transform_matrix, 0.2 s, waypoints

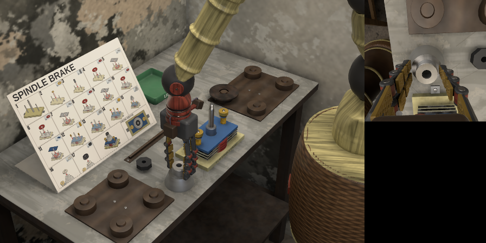R 504 65 63, -1 -1 -100, 91 -41 0, 51. Base. Camera 223 1225 1072, 19 -79 -58, -97 -22 -1
matrix: 0.406 0.914 -0.006 0.504 0.914 -0.406 -0.006 0.065 -0.008 -0.003 -1.000 0.063; gripper: 0.051
base: 0.000 0.000 0.000

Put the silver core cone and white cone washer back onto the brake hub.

gripper: 0.030
